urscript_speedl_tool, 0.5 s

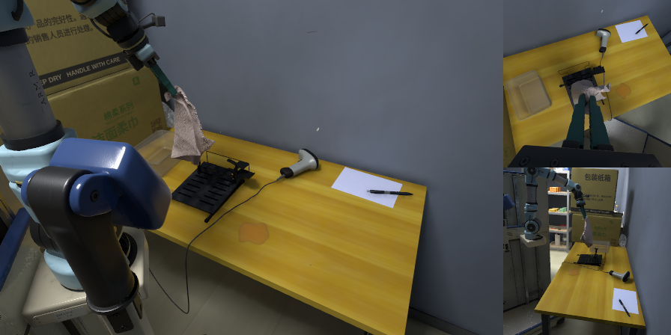R -228 300 810, 37 90 24, 57 -1 -82, 6. Camera 695, -2 57 82, 100 3 0

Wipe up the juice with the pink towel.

speedl(in_tool([0.035, 0.237, 0.042, -0.31, 0.05, 0.64]), a=5)
rq_move(239)
